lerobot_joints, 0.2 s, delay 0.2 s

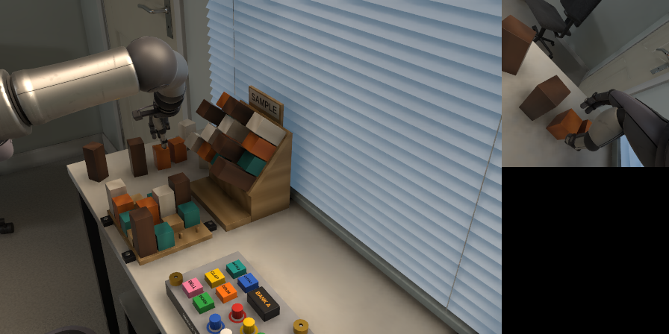R joints 102 14 55 87 -51 -25 -35, 478 113 800, 0 0 -100, 14 99 0, 49, tips 12 9 104, 20 70 105, 5 70 105, -8 34 55. Torso joints 706. Base. Camera 49 -951 1390, 48 71 -51, 83 -56 0
{"j1.pos": 101.8, "j2.pos": 14.3, "j3.pos": 55.0, "j4.pos": 87.4, "j5.pos": -51.5, "j6.pos": -25.3, "j7.pos": -34.8, "grip.pos": 61, "thumb_x.pos": 12.5, "thumb_y.pos": 8.5, "thumb_z.pos": 104.2, "index_x.pos": 20.2, "index_y.pos": 69.9, "index_z.pos": 105.3, "middle_x.pos": 5.2, "middle_y.pos": 70.4, "middle_z.pos": 105.4, "ring_x.pos": -8.3, "ring_y.pos": 34.1, "ring_z.pos": 55.4, "t1.pos": 706.3, "forward.pos": 0.0, "left.pos": 0.0, "turn_left.pos": 0.0}

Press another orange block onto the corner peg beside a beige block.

{"j1.pos": 98.3, "j2.pos": 13.6, "j3.pos": 55.2, "j4.pos": 85.5, "j5.pos": -53.9, "j6.pos": -24.3, "j7.pos": -34.7, "grip.pos": 61, "thumb_x.pos": 12.6, "thumb_y.pos": 8.2, "thumb_z.pos": 104.2, "index_x.pos": 20.2, "index_y.pos": 70.1, "index_z.pos": 105.3, "middle_x.pos": 5.1, "middle_y.pos": 70.2, "middle_z.pos": 104.6, "ring_x.pos": -8.3, "ring_y.pos": 34.1, "ring_z.pos": 54.9, "t1.pos": 705.8, "forward.pos": 0.0, "left.pos": 0.0, "turn_left.pos": 0.0}
